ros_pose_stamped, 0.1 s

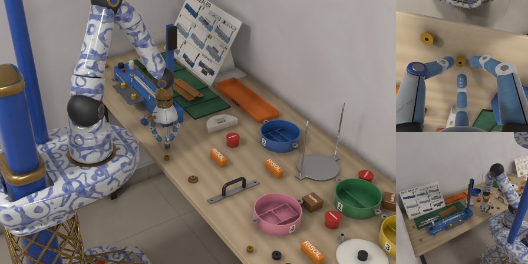R 352 38 40, 0 0 -100, 34 94 0, 30, tips 0 -23 147, 20 11 146, -20 11 147. Base. Camera -398 -1444 1245, 42 70 -58, 86 -51 0
pose: {position: {x: 0.3518, y: 0.0384, z: 0.0400}, orientation: {x: -0.174, y: -0.985, z: 0.001, w: 0.001}}
gripper: {position: 0.0299}
thumb: {thumb_x: 0.0000, thumb_y: -0.0227, thumb_z: 0.1467}
index: {index_x: 0.0202, index_y: 0.0114, index_z: 0.1463}
middle: {middle_x: -0.0200, middle_y: 0.0113, middle_z: 0.1467}
base: {forward: 0.0000, left: 0.0000, turn_left: 0.000}

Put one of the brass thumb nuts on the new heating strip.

pose: {position: {x: 0.3553, y: 0.0364, z: 0.0248}, orientation: {x: -0.174, y: -0.985, z: 0.001, w: 0.001}}
gripper: {position: 0.0239}
thumb: {thumb_x: 0.0000, thumb_y: -0.0217, thumb_z: 0.1467}
index: {index_x: 0.0192, index_y: 0.0114, index_z: 0.1463}
middle: {middle_x: -0.0180, middle_y: 0.0103, middle_z: 0.1467}
base: {forward: -0.0002, left: -0.0002, turn_left: 0.000}
